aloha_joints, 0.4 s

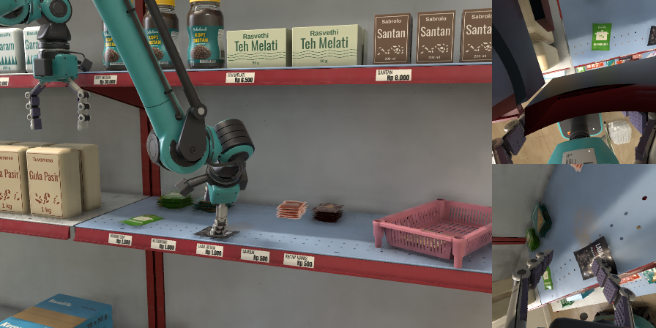R joints 38 61 155 46 78 11, 615 -406 664, 60 43 -68, -55 -40 -73, 79. L joints -26 31 121 0 90 26, 539 -72 843, 0 0 -100, 0 -100 0, 116. Torso joints 18. Camera -349 -863 935, 92 36 -15, 37 -93 -1
[-0.457, 0.545, 2.105, -0.001, 1.570, 0.457, 1.00, 0.663, 1.062, 2.708, 0.805, 1.361, 0.188, 0.68, 0.018]

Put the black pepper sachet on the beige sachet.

[-0.457, 0.545, 2.105, -0.001, 1.570, 0.457, 1.00, 0.691, 1.031, 2.748, 0.807, 1.369, 0.182, 0.68, 0.018]
